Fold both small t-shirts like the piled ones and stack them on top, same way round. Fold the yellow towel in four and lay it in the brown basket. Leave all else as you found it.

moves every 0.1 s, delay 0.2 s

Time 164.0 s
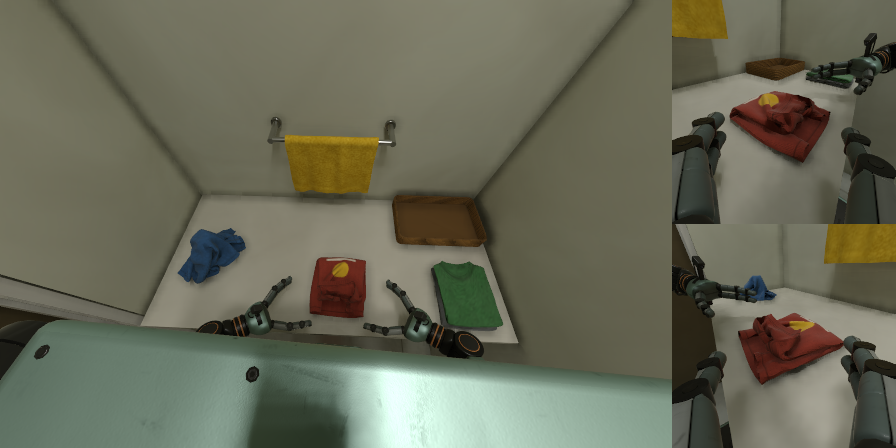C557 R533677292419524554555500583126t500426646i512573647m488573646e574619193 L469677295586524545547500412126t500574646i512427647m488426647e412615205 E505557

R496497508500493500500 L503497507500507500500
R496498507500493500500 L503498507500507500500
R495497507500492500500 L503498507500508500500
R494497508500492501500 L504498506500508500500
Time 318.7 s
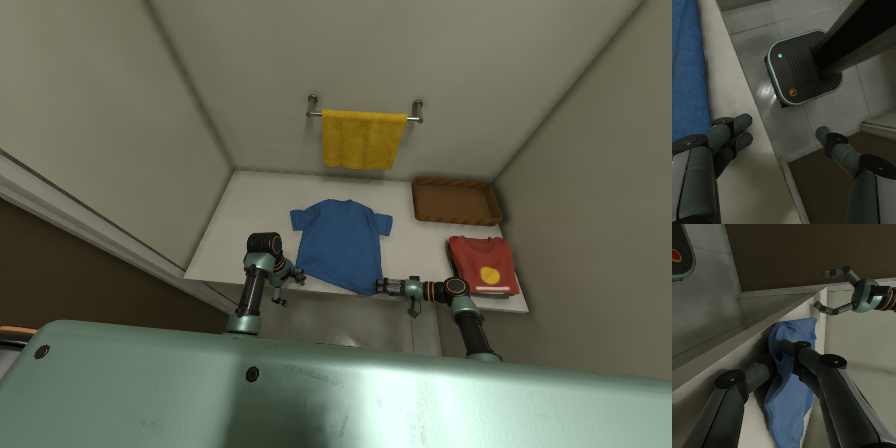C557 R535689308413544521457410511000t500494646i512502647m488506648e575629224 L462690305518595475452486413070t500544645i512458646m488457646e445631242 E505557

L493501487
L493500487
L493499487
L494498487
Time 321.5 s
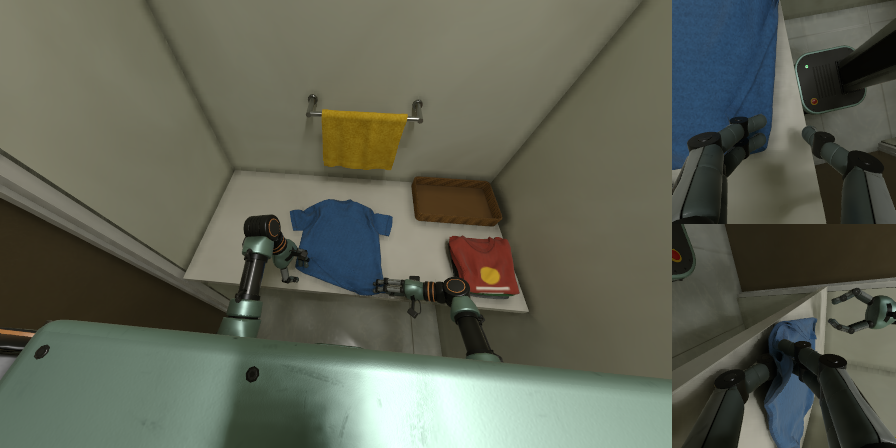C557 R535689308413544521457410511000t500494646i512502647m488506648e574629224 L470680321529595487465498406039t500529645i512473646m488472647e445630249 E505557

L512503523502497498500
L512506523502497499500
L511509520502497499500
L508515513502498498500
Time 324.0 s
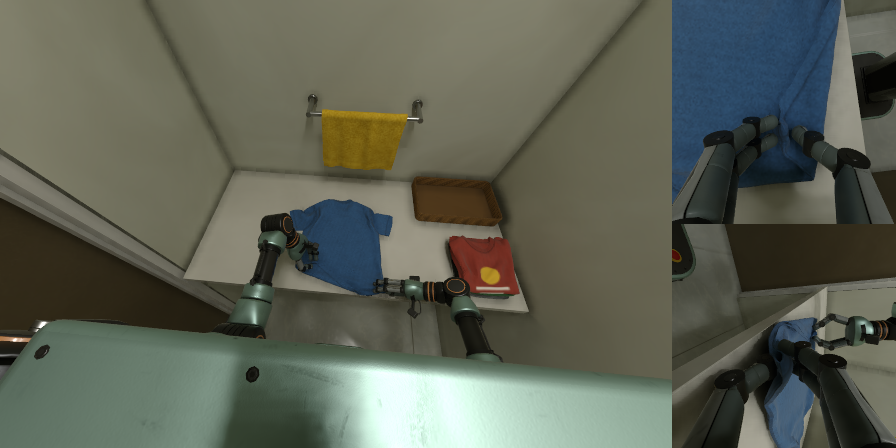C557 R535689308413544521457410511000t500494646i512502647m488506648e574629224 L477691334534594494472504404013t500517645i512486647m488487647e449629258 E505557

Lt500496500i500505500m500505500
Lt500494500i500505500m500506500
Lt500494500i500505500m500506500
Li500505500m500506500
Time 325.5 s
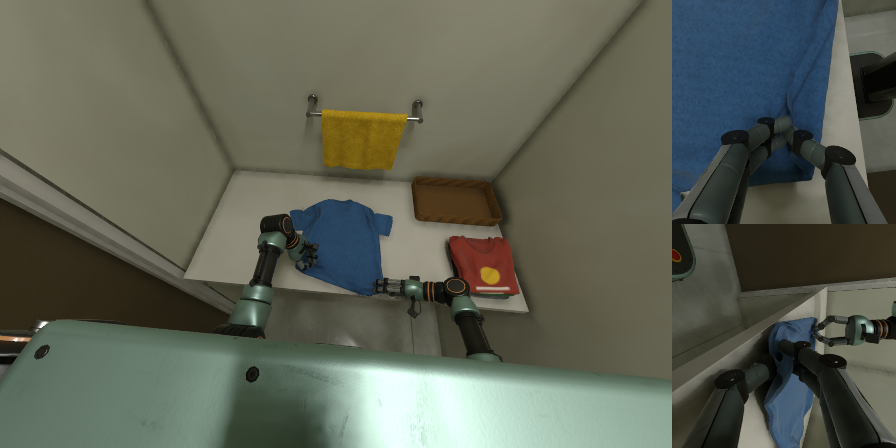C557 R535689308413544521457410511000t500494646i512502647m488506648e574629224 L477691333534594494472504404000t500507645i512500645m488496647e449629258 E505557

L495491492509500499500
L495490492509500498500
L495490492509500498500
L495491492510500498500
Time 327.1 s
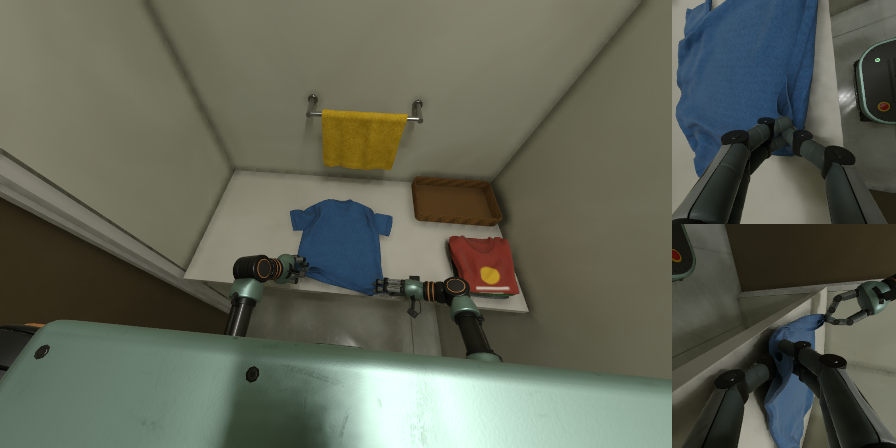C557 R535689308413544521457410511000t500494646i512502647m488506648e575629225 L471683324540585534478546414000t500506646i512500645m488496647e441628225 E505557

hold
L499500496502501499500
L497501493505501499500
L494502490508500499500
L493501488510500498500
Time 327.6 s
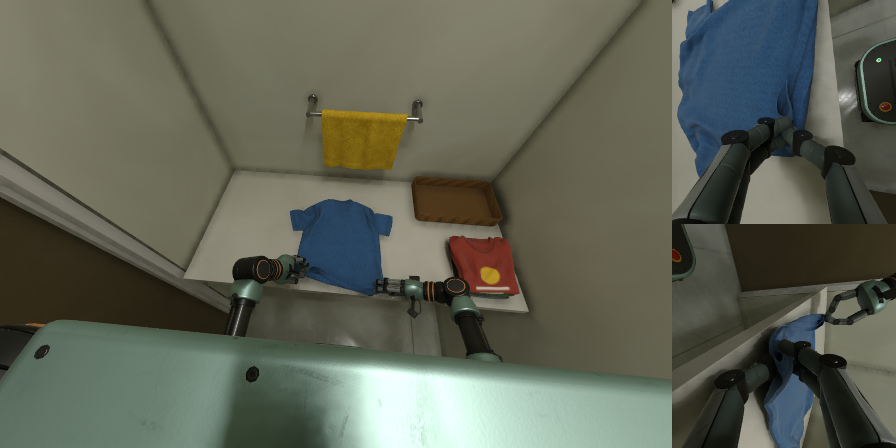C557 R535689308413544521457410511000t500494646i512502647m488506648e574629224 L471683323541584535477547415000t500506646i512500645m488496647e440628224 E505557

L493502487511501497500
L494502487511501498500
L494503488511501498500
L494504488512502498500
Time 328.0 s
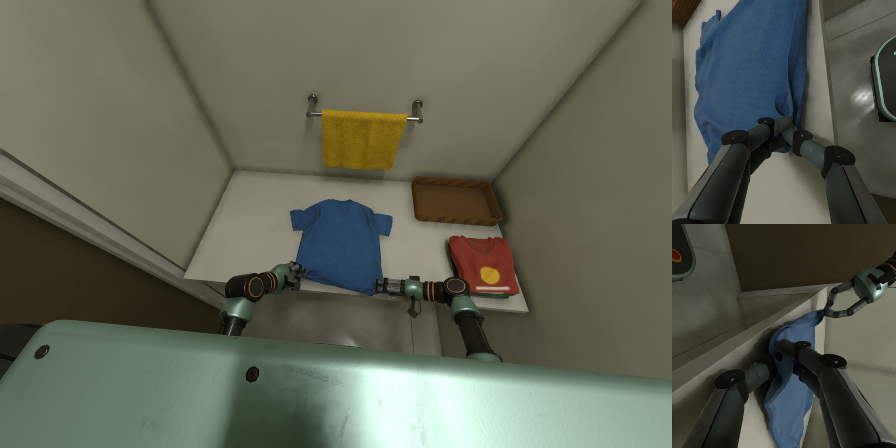C557 R535689308413544521457410511000t500494646i512502647m488506648e575629225 L469684319544577546478559422000t500506646i512500645m488496647e435625215 E505557

L494506488511502498500
L494507488511502498500
L495507489511502498500
L495508490511502499500
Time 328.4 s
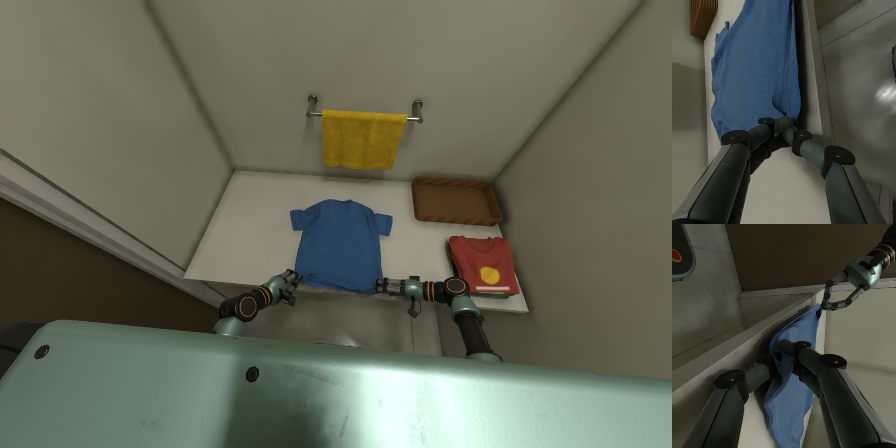C557 R535689308413544521457410511000t500494646i512502647m488506648e575629225 L467686314547568556478571433000t500506645i512500645m488496647e430622207 E505557

L495509490510502499500
L495508490510502499500
L495506491508502499500
L497504494506502500500
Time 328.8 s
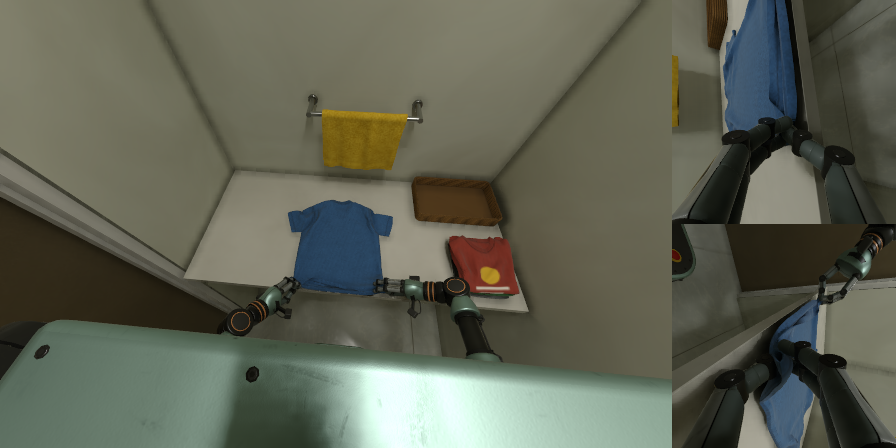C557 R535689308413544521457410511000t500494646i512502647m488506648e575629225 L465689310551558564478580445000t500506645i512501645m488496647e427619203 E505557

L499502497503501500500
hold
hold
hold
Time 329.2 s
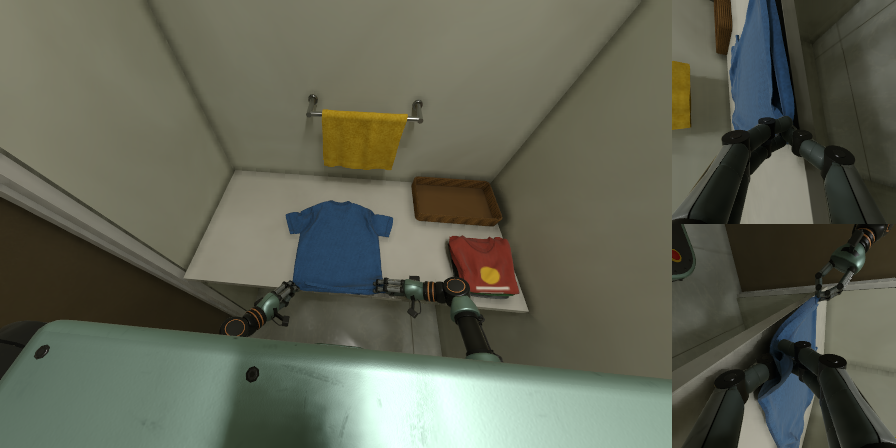C557 R535689308413544521457410511000t500494646i512502647m488506648e575629225 L464691309552553567478584451000t500506645i512501645m488496647e426618203 E505557

hold
hold
hold
hold
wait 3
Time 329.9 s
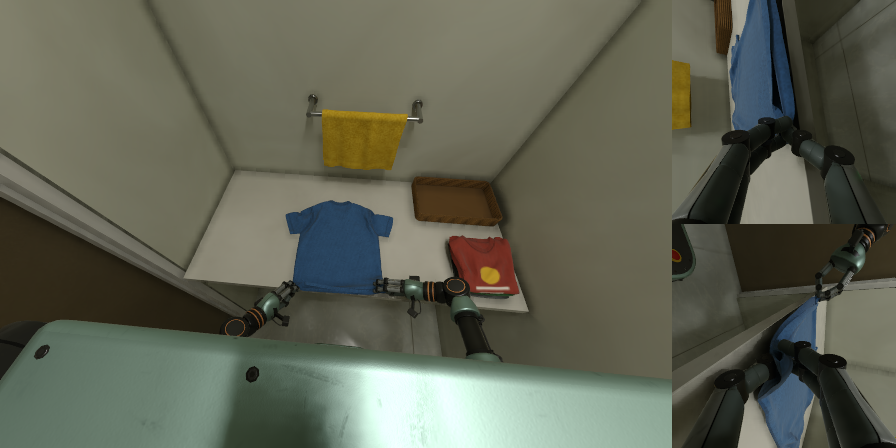C557 R535689308413544521457410511000t500494646i512502647m488506648e575629225 L464691309552553567478584451000t500506645i512501645m488496647e426618203 E505557

hold
L498498497
L498497495t500479487i500512492m500518490
L498496495t500499496i500494499m500499497
L498496495t500517500i500478501m500482499
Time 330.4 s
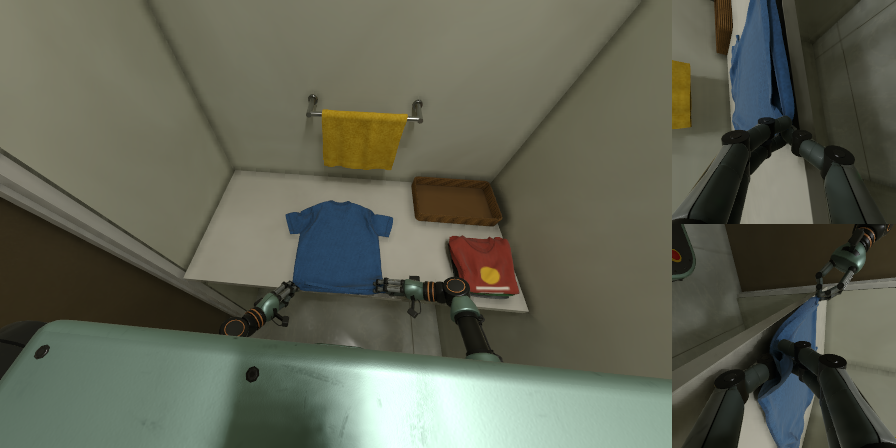C557 R535689308413544521457410511000t500494646i512502647m488506648e575629225 L463691308552553567478584451000t500506645i512500645m488496647e425618202 E505557

L497496495t500521500i500476501m500479499
L497497495t500523501i500475501m500478500
L499498497t500511501i500488501m500489501
Lt500503500i500496500
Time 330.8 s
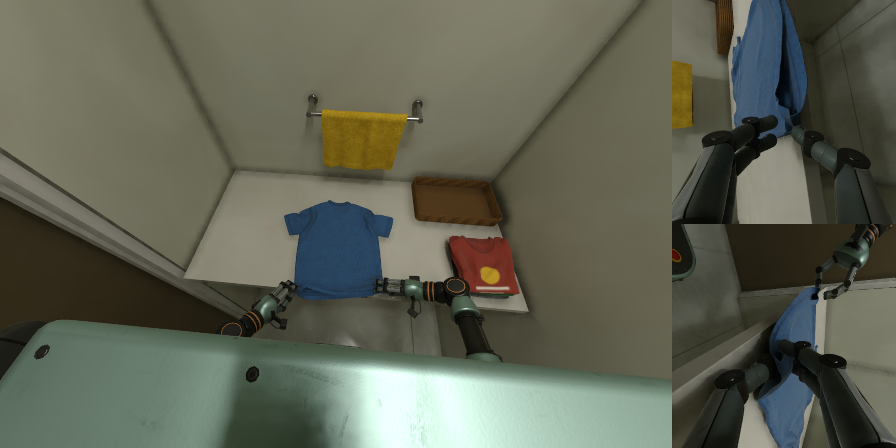C557 R535689308413544521457410511000t500494646i512501647m488506648e575629225 L463689306552553567478584451022t500521645i512481646m488481646e424616200 E505557

Li500501500m500501500
Lt500498500i500502500m500501500
hold
hold
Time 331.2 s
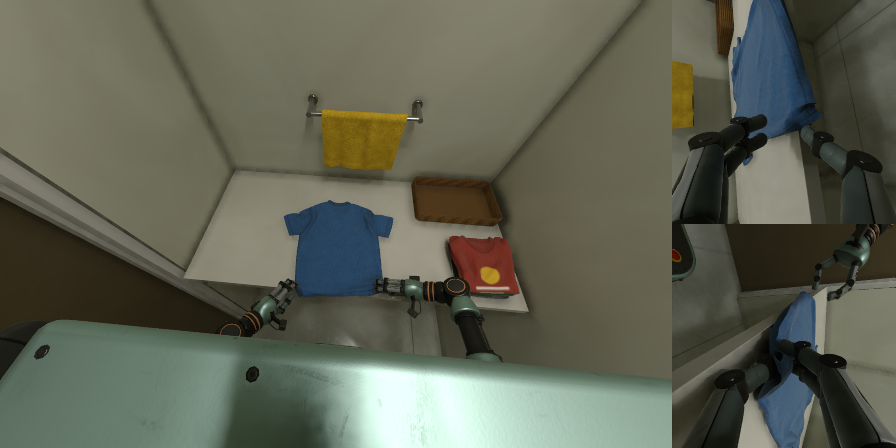C557 R535689308413544521457410511000t500494646i512501647m488506648e575629225 L462689306552553567478584451036t500527645i512474646m488474647e424616200 E505557

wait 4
L496494498497497501500
L492488498495494503500
L489483497493492505500
L488481497491491505500
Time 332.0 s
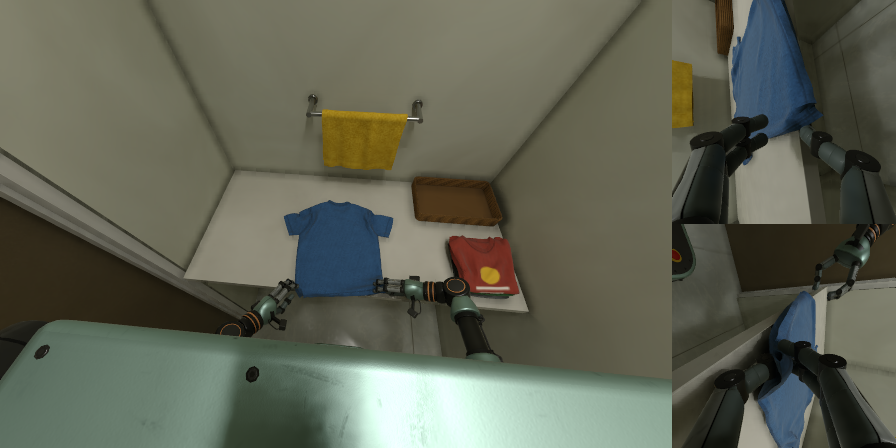C557 R535689308413544521457410511000t500494646i512501647m488506648e575629225 L462688306551554567478583449034t500526645i512475646m488475647e424615199 E505557

L487482499490489505500
L488488504489487503500
L489496509488486500500
L491507515488485496500
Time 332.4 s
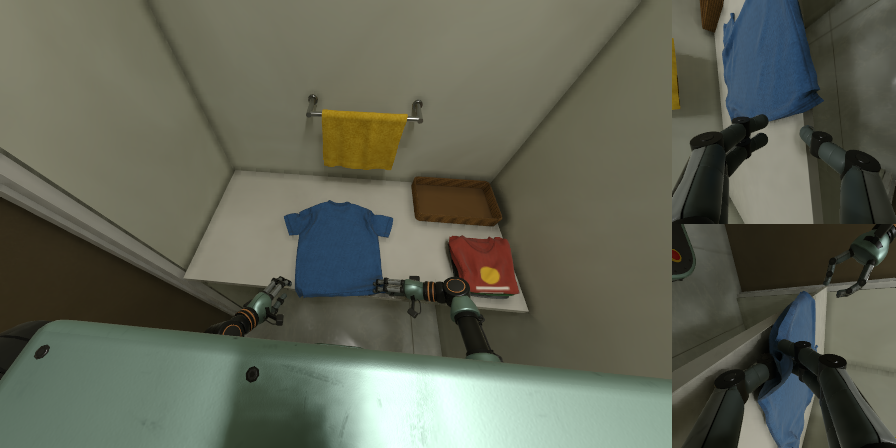C557 R535689308413544521457410510000t500494646i512501647m488506648e575629225 L457681305538565565480575437034t500526645i512475646m488475647e423612195 E505557

L494515519488486494500
L496518522489486492500
L497517522489486492500
L497516522489485493500
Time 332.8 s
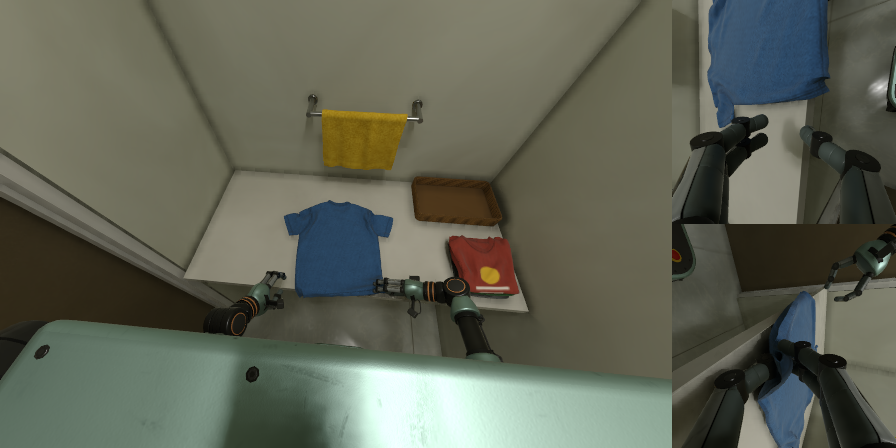C557 R535688308413544521457410510000t500494646i512501647m488506648e575629225 L453684310528575560496564423034t500526645i512475646m488475647e425616200 E505557

L498514522490485493500
L498512522490485493500
L498511522490485493500
L497512523490485494500
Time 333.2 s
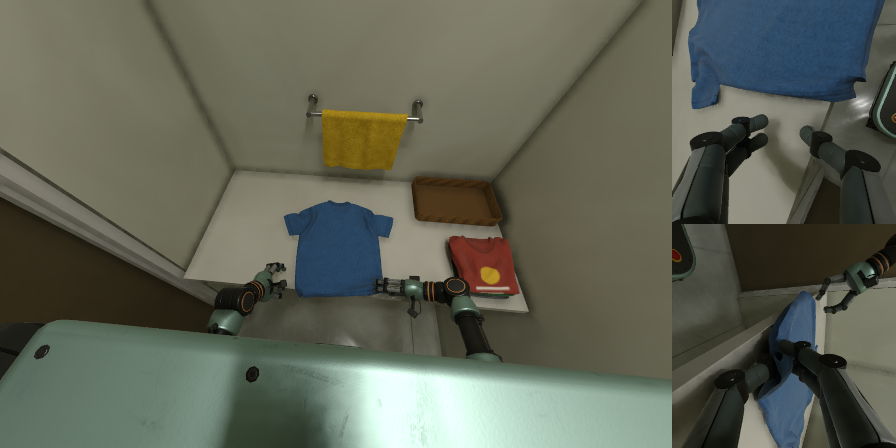C557 R535689308413544521457410511000t500494646i512501647m488506648e575629225 L452691320525580554519550416034t500526645i512475646m488475647e427623212 E505557

L497513523490485494500t500505502
L498513524490485495500t500508504
L498514525490484495500t500511505
L498515525490484495500t500514506
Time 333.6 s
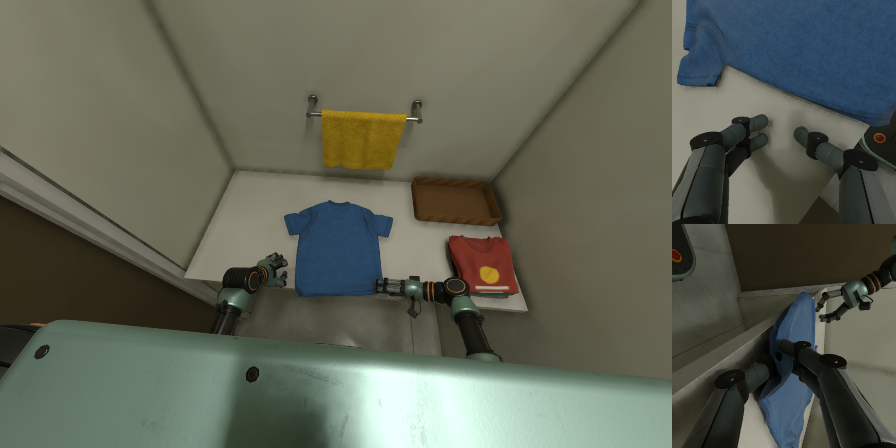C557 R535689308413544521457410510000t500494646i512501646m488506648e574629226 L451693330522585547542535416027t500518642i512475646m488475647e429628225 E505557

L498515525490484496500t500516506
L498516525491484496500t500518507
L499516526491483497500t500519507
L500516526491483497500t500519507
